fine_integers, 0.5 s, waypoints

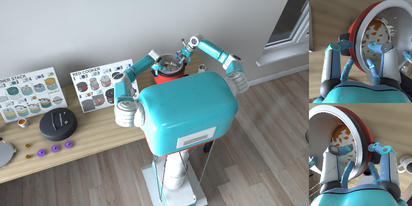R 588 -244 192, 24 36 -90, -53 -73 -43, 56, tips 0 -31 123, 32 0 123, 0 38 124, -31 0 123. L 548 -60 195, 34 -24 -91, 76 -49 42, 50, tips 0 31 123, 32 0 123, 0 -32 123, -31 0 123. Base. Camera -543 344 1356, 56 -19 -80, -33 -94 -1
58785,-24449,19170,-25807,8265,-1672,5595,0,-3130,12275,3211,0,12290,0,3805,12373,-3139,0,12316,54773,-6008,19493,24085,13113,2695,5027,0,3149,12324,3201,0,12335,0,-3218,12288,-3126,0,12318,0,0,0

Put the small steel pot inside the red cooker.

58780,-24412,20674,-25779,8253,-1677,4778,0,-3160,12253,3282,0,12326,0,3104,12298,-3131,0,12282,54677,-5991,20745,24084,13115,2687,5026,0,3158,12323,3185,0,12348,0,-3203,12294,-3138,0,12312,14,-4,4
